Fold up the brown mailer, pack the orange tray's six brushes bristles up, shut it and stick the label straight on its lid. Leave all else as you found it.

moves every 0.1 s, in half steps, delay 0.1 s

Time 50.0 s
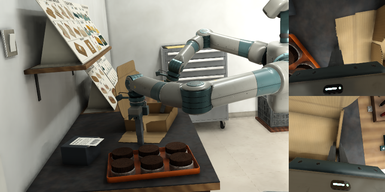C513 R515626689466594510526499596009e589532743 L486629581500600499527501596000e539565515

L505470513514502497500
L507458518522502494500
L508452526527502494500
L510450533527500492500
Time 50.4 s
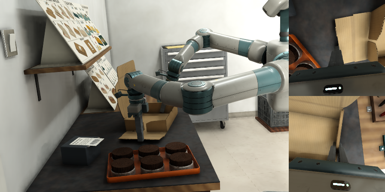C513 R515626690466594510526499596009e589532744 L486624582502600509527491596000e540565512

L510458533523500493500
L503486503508500497500
L493518471489500504500
L491546461474500508500
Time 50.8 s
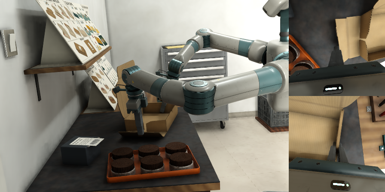C513 R515626690467594510526499596009e589532743 L486620583504599514526485595000e540565511

L494554473472500509500
L502536501480500511500
L508508521491500516500e497498507
L512468532502500525500e502482490
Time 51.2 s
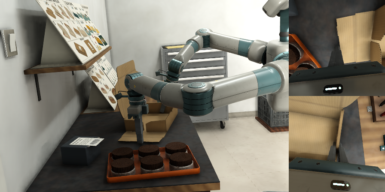C513 R515626689466594510527500596009e589532743 L486628581499600502527499596000e540566513

L513440534508500532500
L515420546513502536500
L517416556514502537500
L520420563512502532500
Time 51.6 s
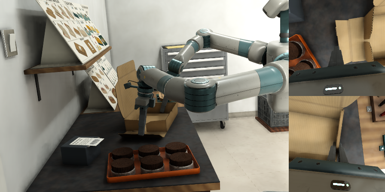C513 R515626690467594510526499596009e589532744 L487618585480598504527502596000e541562509

L522426571510502522500
L523438573508502512500
L524448576505500504500
L523460571
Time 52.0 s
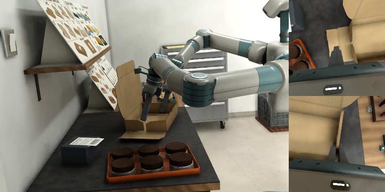C513 R515626690467594510527500596009e589532743 L490606597467594509527500596000e540558511

L522470569
L518480554
L514486539500500500530e488486536
L508492526
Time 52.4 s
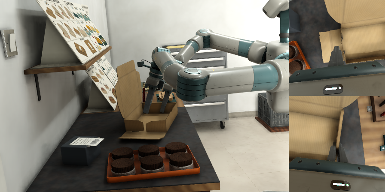C513 R515626689466594510527500596009e589532743 L494601609467594509527500596000e536555522

L507500523500500500540
L509510528500500500531
L512520533
L513528536
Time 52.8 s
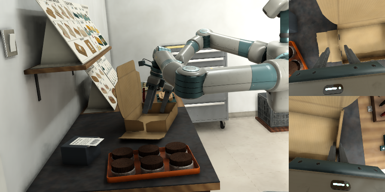C513 R515626689466594510527500596009e589532743 L495602613467594509527500596060e535554526

L512532532
L507536523
L506540516
L505546509
